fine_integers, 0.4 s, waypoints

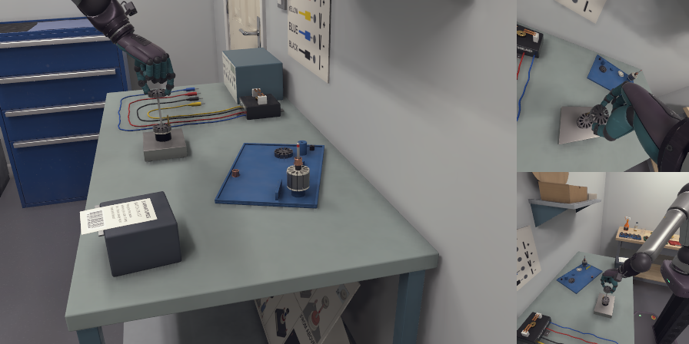R 515 217 155, 3 4 -100, 82 -58 0, 25, tips 15 19 124, 15 74 125, 6 44 63, -10 43 56, -22 42 51. Base. Camera 386 -955 469, 27 86 -42, 95 -32 -4
51522,21738,15481,-27682,-14342,-723,2467,1529,1936,12440,1500,7356,12515,632,4450,6296,-1043,4339,5568,-2206,4189,5078,0,0,0

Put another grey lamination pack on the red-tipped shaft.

51609,21480,12855,-27218,-14083,-2304,924,1431,3035,12240,1611,6314,12341,634,4455,6292,-1064,4370,5540,-2133,4107,5065,-5,-11,0
